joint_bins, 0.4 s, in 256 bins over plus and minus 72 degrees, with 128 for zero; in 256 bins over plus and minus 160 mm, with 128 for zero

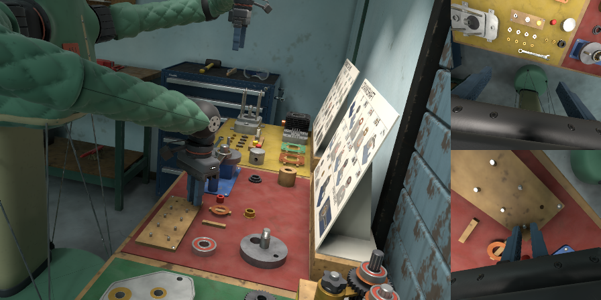R joints 98 60 -116 119 -96 71 7, 650 -304 22, 0 0 -100, -80 60 0, 16. L joints 108 54 -87 119 -73 100 -113, 635 224 362, 0 0 -100, 0 -100 0, 110. Torso joints 685. Base. Camera 847 -1135 475, -15 93 -35, 97 20 11

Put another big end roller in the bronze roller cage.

128 128 128 128 128 128 128 1 128 128 128 128 128 128 128 255 128 128 128 128
